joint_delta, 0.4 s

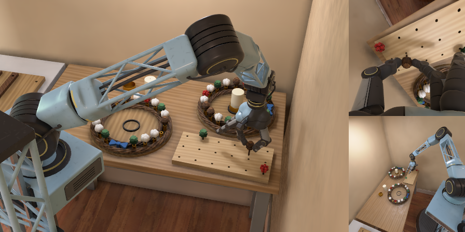R joints 53 60 39 94 -50 45 -74, 698 -324 102, 0 0 -100, 12 99 0, 23, tips 0 -25 175, 30 118 163, 0 21 177, -30 120 161. Torso joints 623. Base. Camera -499 -821 1271, 63 44 -64, 57 -82 1

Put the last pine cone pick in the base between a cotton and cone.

R475432521564529506551485t500522492i500488508m500468485r500488509 B500500500
